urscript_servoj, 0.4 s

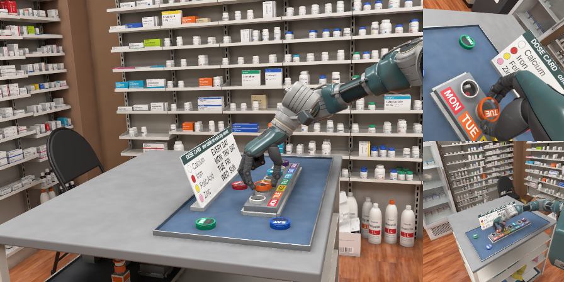R joints 54 48 -63 125 36 -89 66, 494 -112 56, -1 -1 -100, 100 -2 -1, 37, tips 15 20 124, 24 72 125, 6 72 125, -10 43 56, -22 42 51. Torso joints 705. Base. Camera 701 883 379, -9 -97 -21, -99 10 -5
servoj([0.9432, 0.8435, -1.0951, 2.1877, 0.6244, -1.5516, 1.1606])
rq_move(157)
set_thumb([0.015, 0.020, 0.124])
set_index([0.024, 0.072, 0.125])
set_middle([0.006, 0.072, 0.125])
set_ring([-0.010, 0.043, 0.056])
set_little([-0.022, 0.042, 0.051])
set_torso([0.705])
set_base([0.000, 0.000, 0.0000])

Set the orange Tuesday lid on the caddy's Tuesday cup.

servoj([0.9232, 0.8436, -1.1084, 2.1811, 0.5948, -1.5367, 1.1623])
rq_move(195)
set_thumb([0.016, 0.033, 0.121])
set_index([0.023, 0.065, 0.124])
set_middle([0.006, 0.065, 0.123])
set_ring([-0.011, 0.043, 0.056])
set_base([0.000, 0.000, 0.0001])
